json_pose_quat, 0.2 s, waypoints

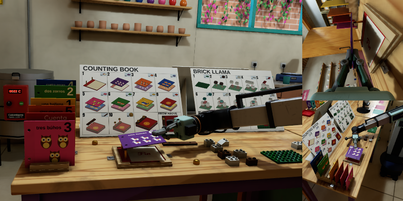R 630 -458 930, 93 35 -11, -12 0 -99, 2. Camera 870 413 1202, -23 -96 -17, -97 23 5
{"arm": {"position": [0.630, -0.458, 0.930], "rotation": [0.555, -0.604, 0.439, -0.367], "gripper": 0.002}}

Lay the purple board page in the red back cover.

{"arm": {"position": [0.631, -0.457, 0.926], "rotation": [0.555, -0.604, 0.438, -0.367], "gripper": 0.000}}
